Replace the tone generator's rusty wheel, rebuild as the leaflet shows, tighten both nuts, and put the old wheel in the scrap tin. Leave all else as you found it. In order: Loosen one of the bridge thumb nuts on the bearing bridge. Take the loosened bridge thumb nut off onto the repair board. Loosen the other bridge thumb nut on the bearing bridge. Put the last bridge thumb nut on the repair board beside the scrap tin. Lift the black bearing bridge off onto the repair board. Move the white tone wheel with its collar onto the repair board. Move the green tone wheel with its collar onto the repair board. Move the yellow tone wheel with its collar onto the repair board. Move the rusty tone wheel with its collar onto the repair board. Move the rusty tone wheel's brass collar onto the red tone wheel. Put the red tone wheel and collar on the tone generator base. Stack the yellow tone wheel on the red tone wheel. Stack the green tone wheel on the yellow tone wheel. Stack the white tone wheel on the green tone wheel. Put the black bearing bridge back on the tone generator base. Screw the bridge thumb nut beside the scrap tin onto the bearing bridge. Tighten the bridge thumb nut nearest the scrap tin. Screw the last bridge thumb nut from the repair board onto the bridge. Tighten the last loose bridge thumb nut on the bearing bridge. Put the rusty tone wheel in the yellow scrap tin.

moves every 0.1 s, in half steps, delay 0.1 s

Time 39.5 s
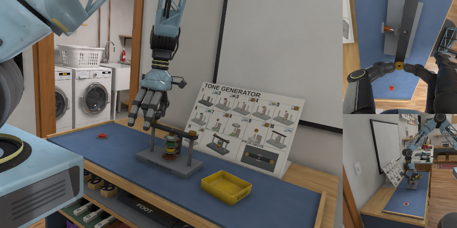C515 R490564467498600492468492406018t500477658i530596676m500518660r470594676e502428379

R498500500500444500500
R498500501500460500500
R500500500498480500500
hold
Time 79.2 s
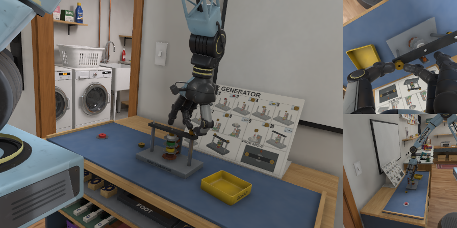C515 R523564445495600507439491579018t500477658i530595676m500518661r470594676e484413369

R500504502500406502500
R500504502500402502500
R500504502500400502500
R500504502500398502500
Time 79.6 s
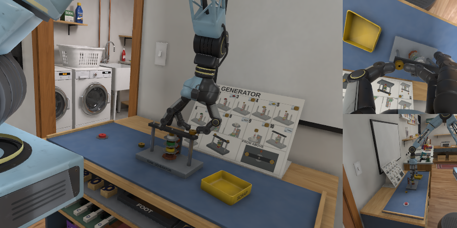C515 R522564445491600502402491517018t500477658i530595676m500518661r470594676e493418365

R500504502498398500500e546528482
R500504502498398500500
R500504502500396502500
R498504501500406502500
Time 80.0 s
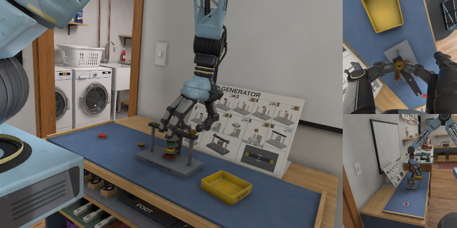C515 R523564445493600495419491442018t500477658i530595676m500518661r470594676e502423361

R498502501500422500500
R498500501498436500500
R498500501498448501500e523516491
R498500501500466502500e524518487
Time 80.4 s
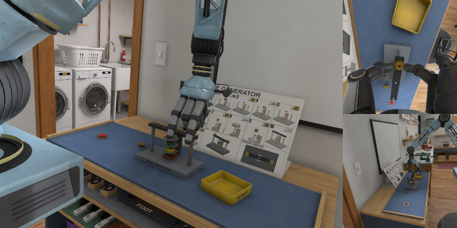C515 R523563445497600492459491409018t500477658i530595676m500518661r470594676e507427358

R498502501500486500500
hold
R498500501
hold
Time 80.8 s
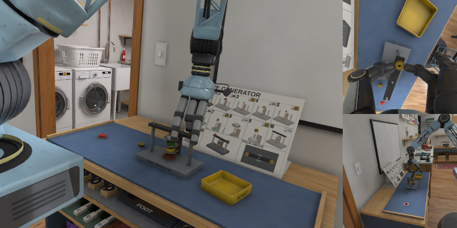C515 R523564445497600492465491407018t500478658i530595676m500519661r470594676e508428357

R498494501e505502495
R498484501e507502487
R498468500e508504477
R500454498e499496473
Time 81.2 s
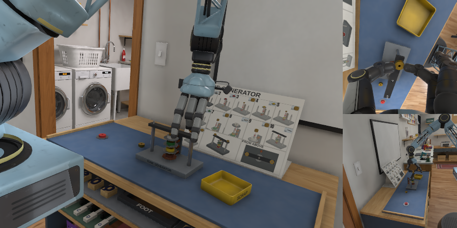C515 R522560445497600492465491407018t500478658i530595676m500519661r470594676e509428354

R511452490500510500500
R521460481500524502500
R534482471500540502500
R542504463500554500500
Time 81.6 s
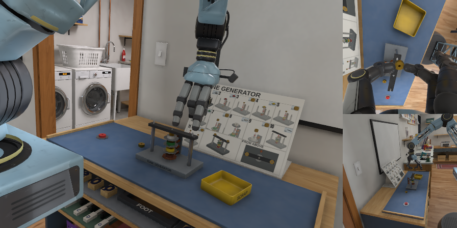C515 R527552441496600492449491414018t500478658i530595676m500519661r470594676e506424349

R547520458500572500500
R555526452500590500500
R560528449500600500500
R558526450500602500500
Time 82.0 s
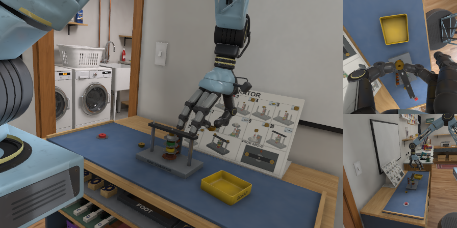C515 R539557431491600497408491463018t500478658i530595676m500519661r470594676e504423347

R553524453500602500500
R553524453500602498500
R550524455500602498500
R548524454500602498500
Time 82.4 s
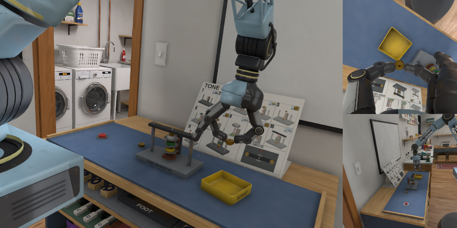C515 R550563421491600504409490540018t500478658i530595676m500519661r470594676e502421347

R550524455500602498500
R552524455500602500500
R550530457500602500500
R548540456500602498500
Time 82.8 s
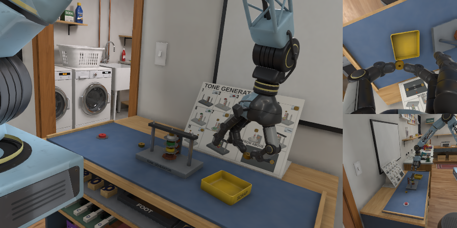C515 R562569412496600509464490593018t500478658i530595676m500519661r470594676e501421350

R538554464499600498500
R527572476498596500500
R515580489500580498500
R505580495500554498500
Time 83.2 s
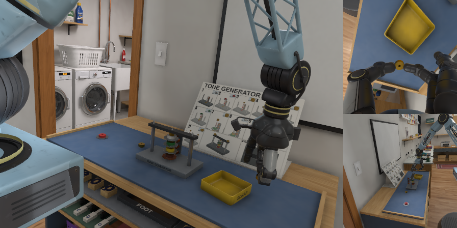C515 R569584406502600509534491594018t500478658i530595676m500519661r470594676e505425360

R499568498499530498500
R498552501
R497534503t500504498m500494497
R498518501t500501500m500499500
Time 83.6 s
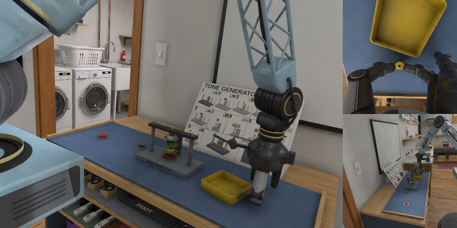C515 R569595406504600508547491588018t500478658i530595676m500519661r470594676e510431365

R498510500500500500500t500499500m500501500
R498504500500502500500
R500500500500504500500t500498500m500502500
R500500502t500498500i500502499m500502500r500502499
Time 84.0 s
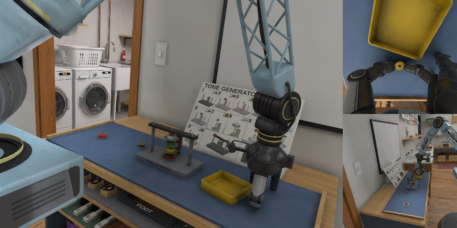C515 R569597406504600508548491587020t500477658i530595676m500520661r470594676e511431366

Rt500495500i500507497m500506500r500507497
Rt500497500i500516491r500515492
Ri500517490m500503500r500521488
Ri500516489m500501499r500519488
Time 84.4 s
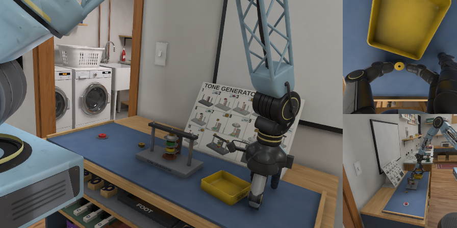C515 R568597406504600508548491587028t500473658i530609669m500525661r470609669e511431366

R500494500t500498500i500513490m500502499r500514490
R500484500i500510492r500508493
R500464500r500505496
R498440500498500501500i500504497
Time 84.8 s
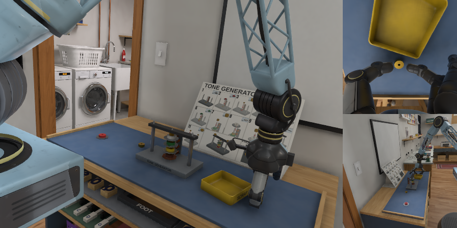C515 R569593406504600508548491587031t500472658i530623658m500526660r470623658e508429365

R493418504498488501500r500501499
R484404513498468501500
R472404522498444501500
R456414536498422501500r500501499e460466461
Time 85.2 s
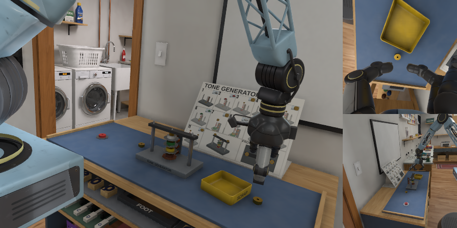C515 R565573409503600507526493596032t500472658i530625657m500527660r470624657e498419360

R442430550496408501500e471476468
R432448557496398501500e478484480
R427464562498394501500e486490490
R425476562498392501500
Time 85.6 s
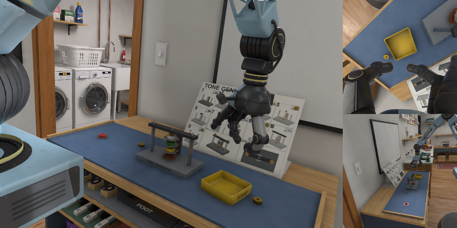C515 R551561420499600505454495589032t500471658i530625657m500527660r470624657e491415355

R427480562498392501500
R427480562498394501500
R427480560498394500500
R427480560500394500500
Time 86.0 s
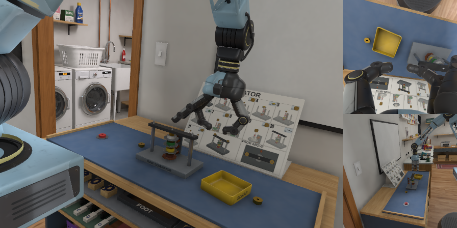C515 R535556433497600501403497526032t500471658i530625657m500527660r470624657e491414355

R424480564500394500500
R422478565500396500500
R425480562500406500500
R433484555500422498500e516512510
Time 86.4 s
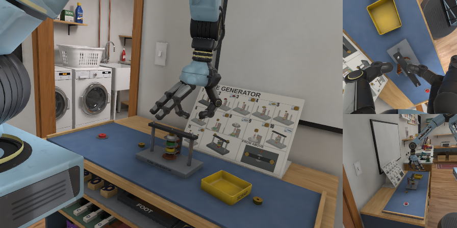C515 R518552447498600499413498450032t500471658i530625657m500527660r470625657e492415357

R443500548502436499500e521516514
R451522539502446500500
R464536528502462500500
R482540516502480500500
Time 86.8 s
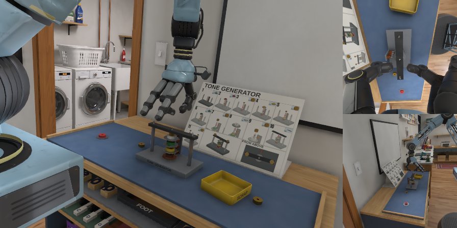C515 R507555456500600499441499419032t500471658i530625657m500527660r470624657e497420362

R493532504
R498520501
R500510500
hold
